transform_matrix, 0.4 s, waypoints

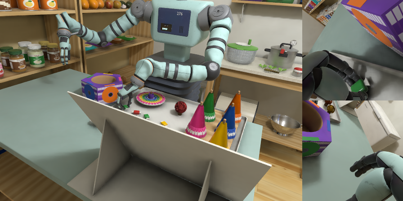R 487 -383 155, -1 0 -100, 79 62 -1, 66, tips 13 0 105, 18 78 106, 3 78 106. L 500 -10 16, 0 0 -100, -89 45 0, 17, tips 13 -21 104, 18 -49 106, 3 -52 105. Base. Camera 1159 483 470, -78 -43 -45, -50 86 6
right matrix: -0.618 0.786 -0.008 0.487 0.786 0.618 -0.004 -0.383 0.002 -0.009 -1.000 0.155; gripper: 0.066; thumb: 0.013 0.000 0.105; index: 0.018 0.078 0.106; middle: 0.003 0.078 0.106
left matrix: -0.452 -0.892 -0.001 0.500 -0.892 0.452 0.000 -0.010 0.000 0.001 -1.000 0.016; gripper: 0.017; thumb: 0.013 -0.021 0.104; index: 0.018 -0.049 0.106; middle: 0.003 -0.052 0.105
base: 0.000 0.000 0.000

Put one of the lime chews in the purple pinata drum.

right matrix: -0.618 0.786 -0.008 0.488 0.786 0.618 -0.004 -0.383 0.002 -0.009 -1.000 0.155
left matrix: -0.454 -0.891 0.001 0.499 -0.891 0.454 0.010 -0.012 -0.009 0.004 -1.000 0.033; gripper: 0.002; thumb: 0.014 -0.030 0.102; index: 0.017 -0.045 0.104; middle: 0.003 -0.050 0.104
base: 0.000 0.000 -0.001
